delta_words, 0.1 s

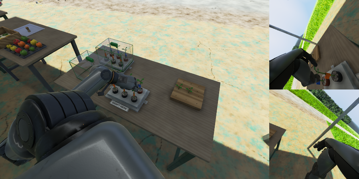R 552 127 -26, 0 100 0, 78 0 62, 96, tips 17 -13 122, 29 106 123, 6 107 125, -18 107 121. L -12 534 453, 27 87 41, -95 19 23, 13, tips 16 -25 124, 25 -67 125, 6 -44 75, -13 -40 67. Base. Head 52 50. Camera 1517, 0 77 64, 100 0 0

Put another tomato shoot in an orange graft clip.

R right 0t500500500 L right 24 up 19 away 2 ccw 1 open 1t500500500i500500500m500500499r500500500 B500500500
